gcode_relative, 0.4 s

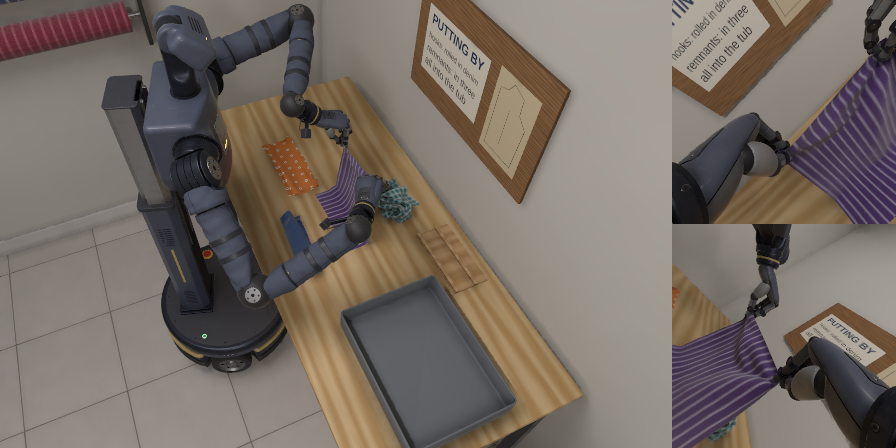R 541 -171 246, 47 55 -69, 0 78 62, 0, tips 10 48 122, 21 47 124, 1 52 127, -13 47 122, -27 49 109. L 478 40 237, 24 5 -97, -97 -4 -24, 0, tips 15 -45 123, 22 -52 126, 3 -46 124, -13 -47 122, -28 -49 109. Base. Camera 300 -1175 1414, 8 60 -79, 99 -12 1

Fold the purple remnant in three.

T1 G91 G1 X13.7 Y3.8 Z-30.0 A-2.3 B4.3 C-3.3 S0.0
T2 G91 G1 X14.3 Y5.0 Z-30.6 A-0.5 B2.5 C2.6 S0.0
